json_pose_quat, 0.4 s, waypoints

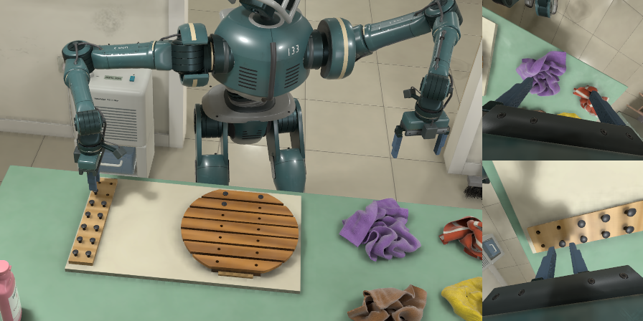R 285 -511 853, 0 0 -100, 97 -25 0, 27. L 437 338 1018, 0 0 -100, 0 100 0, 110. Base. Camera 1766 -457 2218, -73 18 -66, 18 98 6
{"right": {"position": [0.285, -0.511, 0.853], "rotation": [0.001, 0.790, 0.613, 0.002], "gripper": 0.027}, "left": {"position": [0.437, 0.338, 1.018], "rotation": [0.000, 0.000, 1.000, 0.000], "gripper": 0.110}, "base": [0.000, 0.000, 0.000]}

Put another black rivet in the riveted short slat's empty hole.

{"right": {"position": [0.285, -0.510, 0.829]}}
